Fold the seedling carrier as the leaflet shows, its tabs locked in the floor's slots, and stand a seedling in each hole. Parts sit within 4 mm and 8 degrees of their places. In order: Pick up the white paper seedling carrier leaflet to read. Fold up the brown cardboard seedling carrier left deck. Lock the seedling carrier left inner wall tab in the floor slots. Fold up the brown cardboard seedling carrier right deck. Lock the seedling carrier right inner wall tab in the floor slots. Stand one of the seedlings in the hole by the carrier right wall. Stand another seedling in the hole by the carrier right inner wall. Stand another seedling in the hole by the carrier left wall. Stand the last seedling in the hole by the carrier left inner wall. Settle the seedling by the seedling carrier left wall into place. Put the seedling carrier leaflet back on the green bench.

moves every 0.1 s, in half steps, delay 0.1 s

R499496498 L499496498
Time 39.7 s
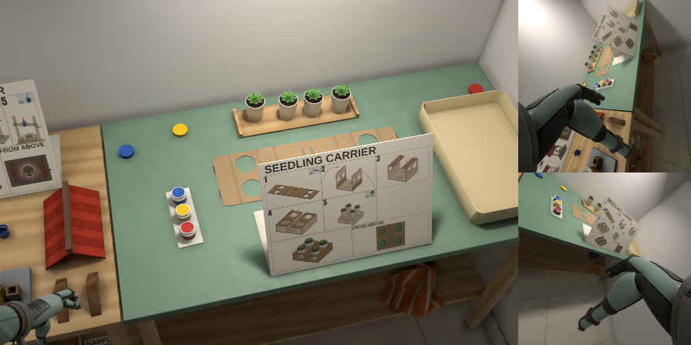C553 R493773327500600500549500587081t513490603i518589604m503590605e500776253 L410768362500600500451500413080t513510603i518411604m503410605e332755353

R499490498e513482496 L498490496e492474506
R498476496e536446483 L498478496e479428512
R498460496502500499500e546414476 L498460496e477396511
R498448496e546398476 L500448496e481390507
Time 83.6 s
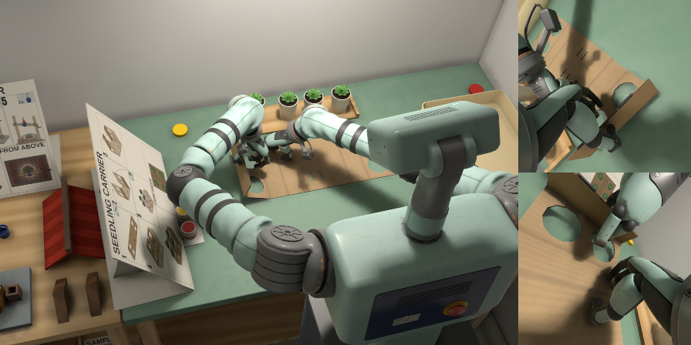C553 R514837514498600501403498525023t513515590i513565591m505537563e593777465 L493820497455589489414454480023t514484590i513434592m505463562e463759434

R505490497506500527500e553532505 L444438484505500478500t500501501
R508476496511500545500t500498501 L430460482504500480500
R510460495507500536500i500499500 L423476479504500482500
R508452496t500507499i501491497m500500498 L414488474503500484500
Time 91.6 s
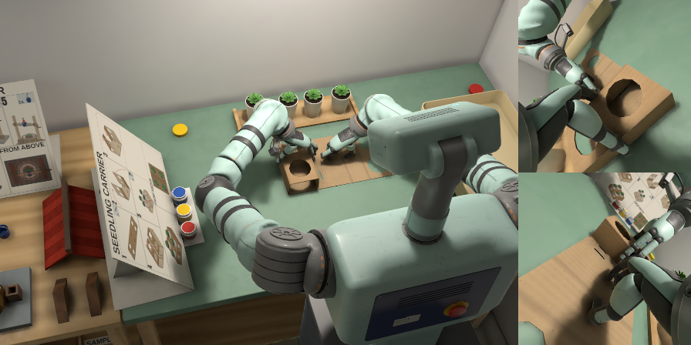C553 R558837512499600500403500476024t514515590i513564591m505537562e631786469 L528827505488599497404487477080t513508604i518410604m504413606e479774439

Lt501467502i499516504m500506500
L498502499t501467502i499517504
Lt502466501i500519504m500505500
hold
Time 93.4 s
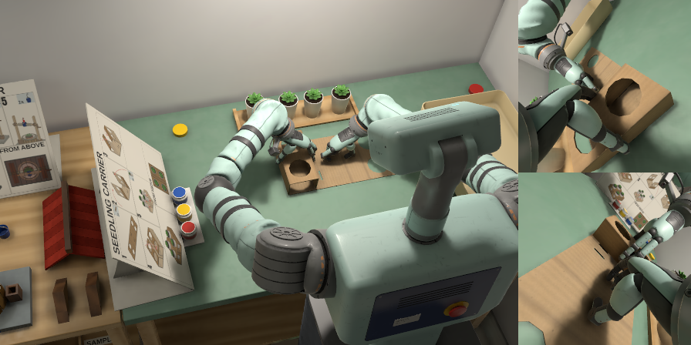C553 R558837512499600500403500476024t514515590i513564591m505537562e631786470 L528827505487599497404487477080t513507604i518408603m504413606e479774439

Ri499503503 Lt500494502i500505502
Lm500498499
Li500503501m500499499
Lt500493502
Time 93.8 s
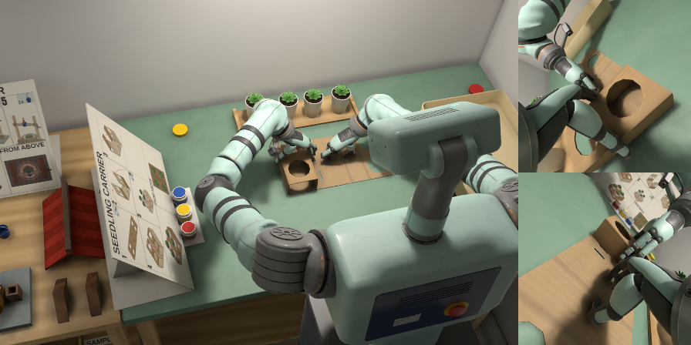C553 R558837512499600500403500476024t514515590i513564591m505537562e631786469 L528827505487599497404487477080t513510603i518408603m504412606e479774438

hold
hold
L501502498499500502500t500493502m500499500
hold
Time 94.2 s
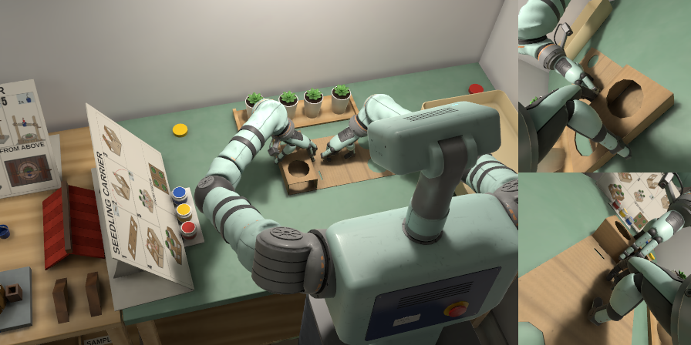C553 R558837512499600500403500476023t514515590i513564591m505537562e631786470 L528827505487599497404487477080t513511603i518409603m504411605e479774439

hold
L500502500499500504500
L500502500498500506500
L500504500498500506500
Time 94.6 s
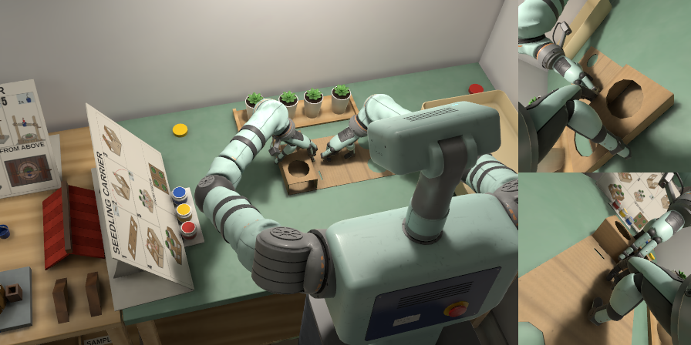C553 R558837512499600500403500476023t514515590i513564591m505537562e631786470 L528828505485599497404485477080t513511603i518409603m504410605e479774439

L498504499498500506500
L499504497498502506500
hold
Ri499504503
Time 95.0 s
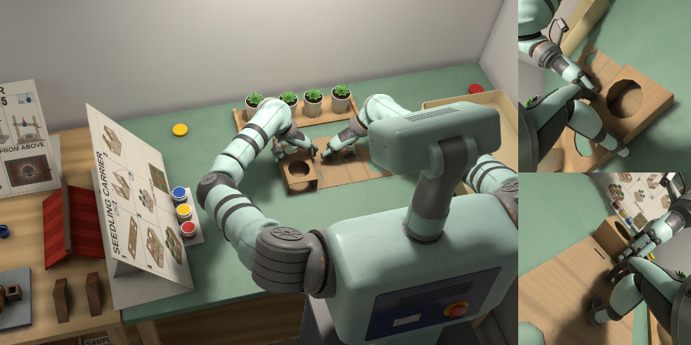C553 R558837512499600500403500476024t514515590i513564591m505537562e631786469 L528828505482598496404482477080t513511603i518409603m504410605e480773440

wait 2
L498504499499500504500
L498504499498500506500
L498504499498500508500
L498504499498500508500
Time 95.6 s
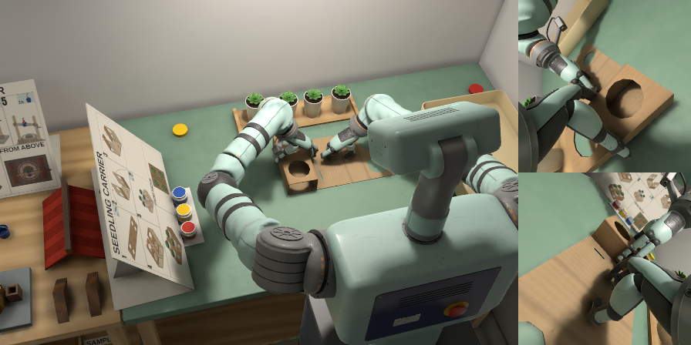C553 R558837512499600500403500476024t514515590i513564591m505537562e631786470 L528828505480598496405480477080t513511603i518409603m504410605e481773440

L498504499498500508500
hold
L497504497
hold
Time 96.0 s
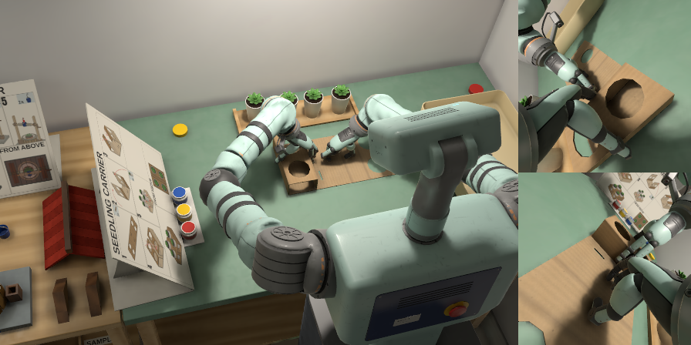C553 R558837512499600500403499476024t514515590i513564591m505537562e631786470 L528828505476597495406476477080t513511603i518409603m504410605e482772441

hold
L498504499498500506500
L498506499498500508500
L496506499498500508500
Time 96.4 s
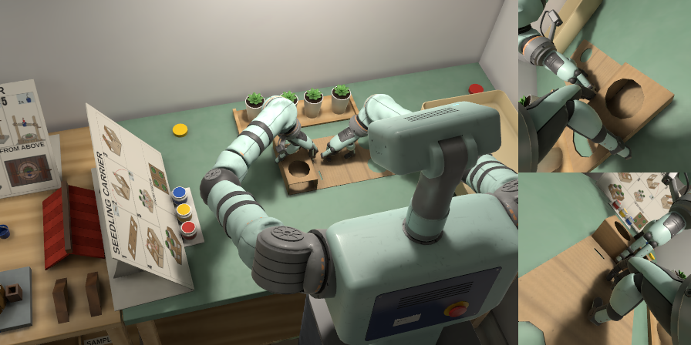C553 R558837512499600500403499476024t514515590i513564591m505537562e631786469 L528828505474596494406474477080t513511603i518409603m504410605e482772442

L497506497498500508500
L496508499498500508500
hold
L496504499499502504500
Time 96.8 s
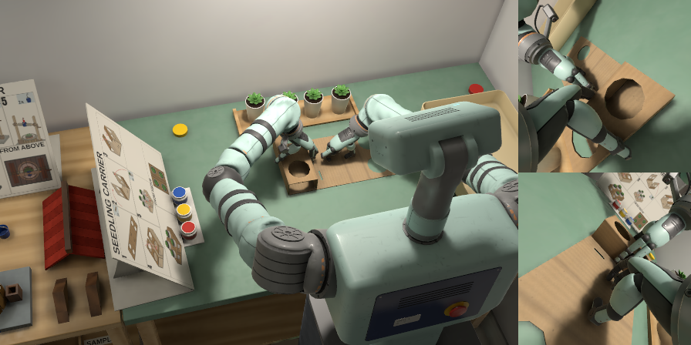C553 R558837512499600500403499476024t514515590i513565591m505537562e631786469 L528829505471595493407470477080t513512603i518408603m504410605e483771443

Ri499503503
hold
hold
L497502497500500494500
L497500497502500488500
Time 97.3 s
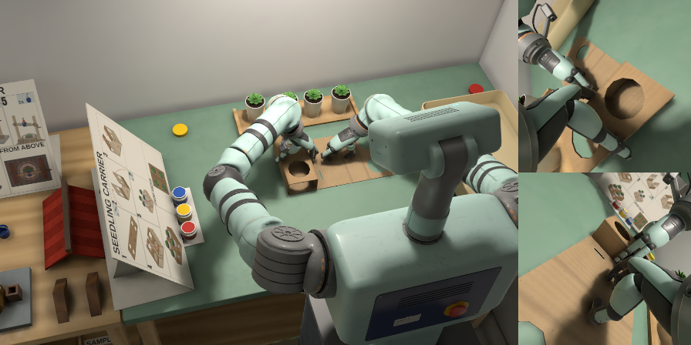C553 R558837512499600500403499476024t514515590i513564591m505537562e631786469 L528829505470595493407470478080t513512603i518408603m504410605e483771442

L496498499504500487500
L496496499504500487500
hold
L496500499499500496500
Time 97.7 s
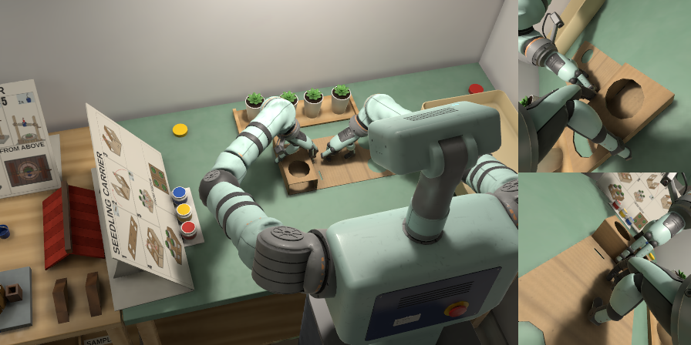C553 R558837512499600500403499476024t514515590i513564592m505537562e631786469 L528828505478597495405478477080t513512603i518409603m504410605e481772441

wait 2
Lt500496501i500501500
L498500499t500501500i500499500
Lm500499499
Lt500501499i500498499m500498499
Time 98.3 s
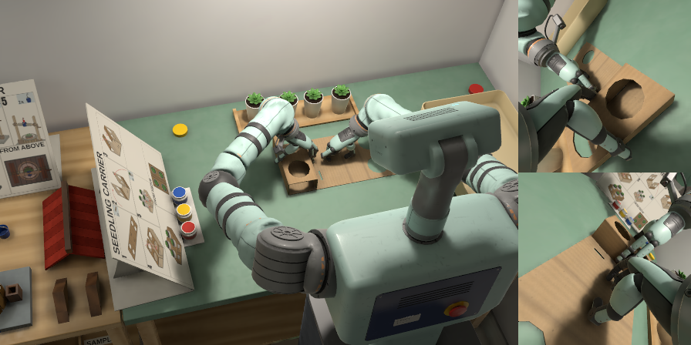C553 R558837512499600500403499476024t514515590i513564592m505537562e631786469 L528828505479598495405478477080t513513602i518409603m504410605e481773441

L499498497
L499496497m500499500
L496486499502500494500
L494468498505500485500
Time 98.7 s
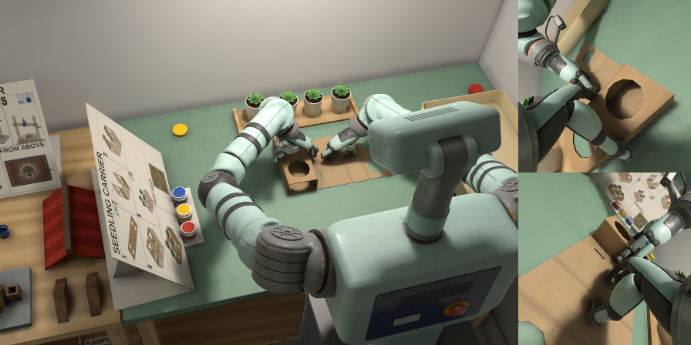C553 R558837512499600500403499476024t514515590i513564592m505537562e631786469 L528827505481598495405481477080t513513602i518408603m504408604e480773440

Ri500503502 L494454498505500478500i500498499
L497448497504500482500i500498498
L499456497501502490500
Ri499503503 Li500499499
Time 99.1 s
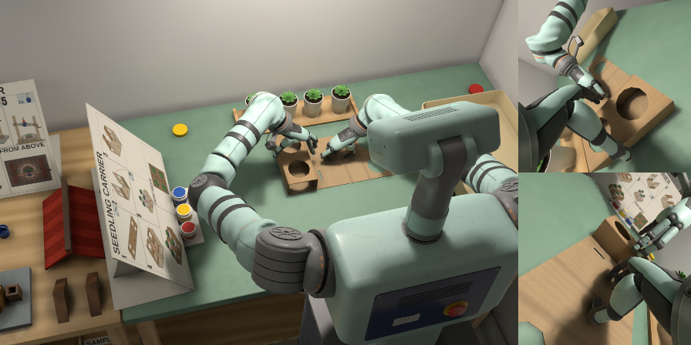C553 R558837513499600500403500476023t514515590i514564591m505537562e631786469 L527818505493600498403492477080t513513602i517409603m504408604e476772438

L502494501
hold
hold
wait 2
L498500499
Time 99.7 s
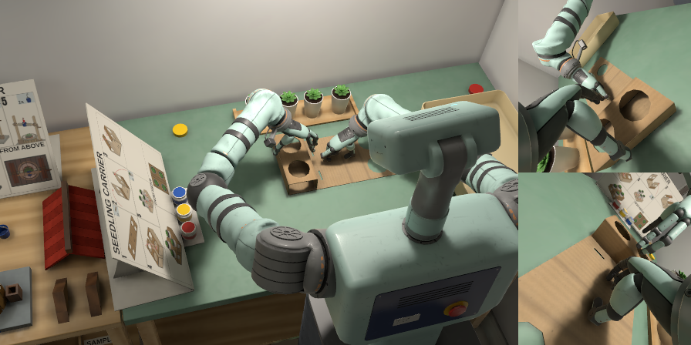C553 R558837512499600500403500476023t514515590i513564591m505537562e631786469 L527817505493600498403493477080t513513602i517411604m504408604e475771438

hold
hold
hold
R503500497i499504503 L492498498501498496500
R503490497 L485498495502498494500
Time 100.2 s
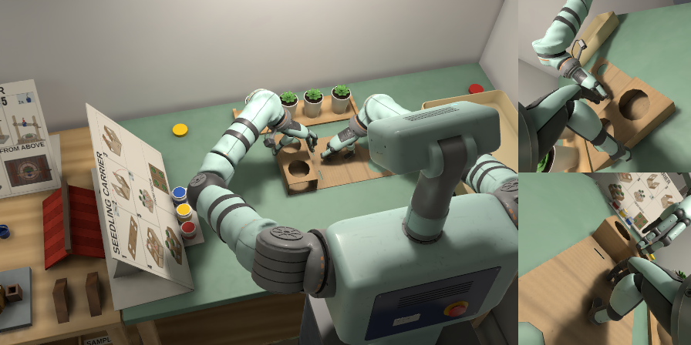C553 R558837512499600500403500476023t514515590i513564591m505537562e631786469 L527817505493600498403493477080t513513602i517411604m504408604e475771438

R504470499501508498500 L483498493502500494500
R510454501500520500500i500501500 L483500493502500494500
R523464501502540501500i501497498 L484500491502500492500
R534484505502558501500 L486498491502500492500
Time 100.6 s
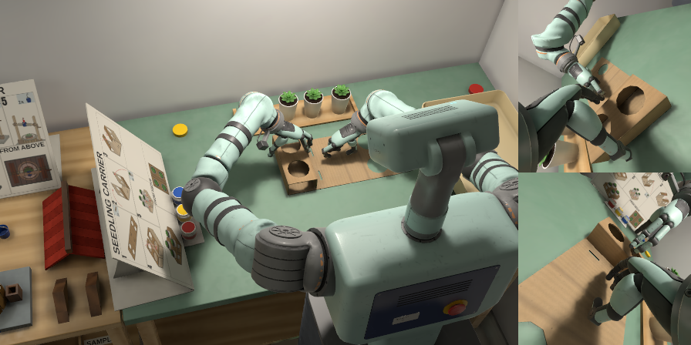C553 R559832513500600500401500483025t514514590i513568594m505537562e635785470 L523818504498600499403498477080t513513602i517411604m504408604e472772435

R540496507499564502500 L485498493502500494500
R539498508499566502500i500499499 L483498493502500494500
R537498508501566503500 L483500493502500494500
R535496507501566503500 L483502493502500494500
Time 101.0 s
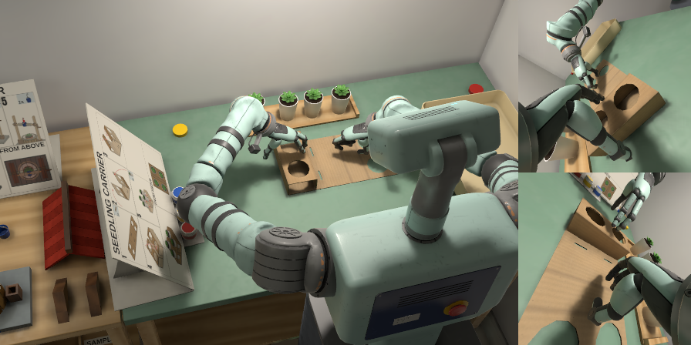C553 R568830515500600501407499536024t514515590i513564592m505537562e650788463 L520818503504600501403504477080t513513602i517411604m504408604e469774431

R535496507499566502500e515528467 L483500493502500494500
R537498508500566500500 L483500493502500494500
R537498508502566501500 L489502494501500496500i500498499
R535498507502566501500 L497506497
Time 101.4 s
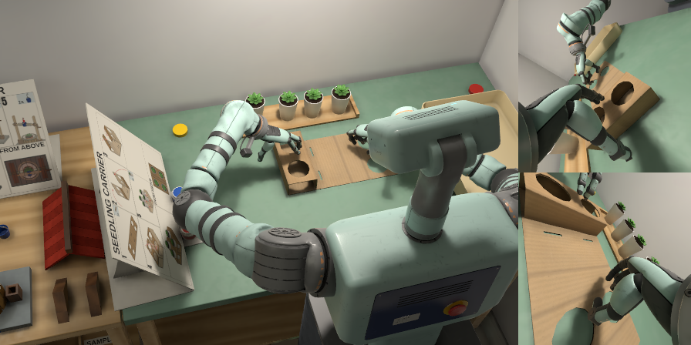C553 R576830517499600501431499572023t514515590i513564591m505537562e653793458 L516819502508600502403508477080t513513602i517411604m504408604e468775429

R535500507500564500500 L501508498
R532504506500556500500 L503506499
R518514502500534500500 L503506499
R507522498501512498500 L501506498
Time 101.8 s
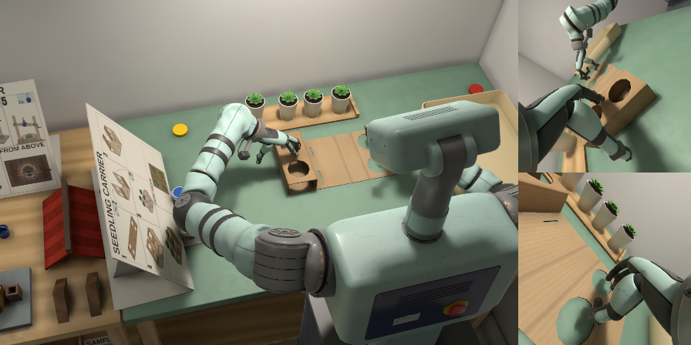C553 R583830519499600502471497596023t514515590i513564591m505537562e650799452 L516820502509600502403509477080t513513602i517412605m504408604e468776429

R501516496
L501500498
R501500498500500500500
hold
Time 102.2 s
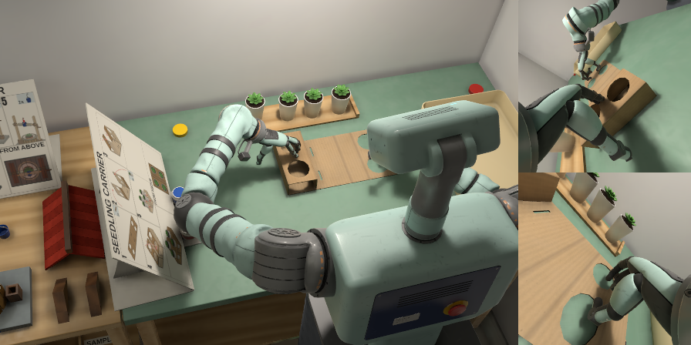C553 R584833519499600503476497597023t514515590i513564591m505537562e649800450 L516822502508600502403509477080t513513602i517412605m504408604e469777429

hold
hold
R498496499 L501496498
hold
L499496496
